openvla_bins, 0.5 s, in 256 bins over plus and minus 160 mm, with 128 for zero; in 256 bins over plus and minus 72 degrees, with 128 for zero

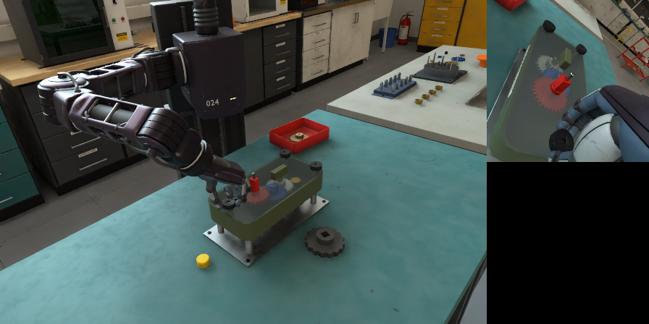R -29 77 673, 6 86 51, 93 -23 28, 21, tips 13 22 105, 20 55 106, 5 56 106, -8 34 55, -18 33 50. Camera 518, -6 -86 -51

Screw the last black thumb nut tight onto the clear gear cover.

128 128 128 133 198 170 12 129 135 125 128 124 126 127 124 126 128 128 126 129 129 126
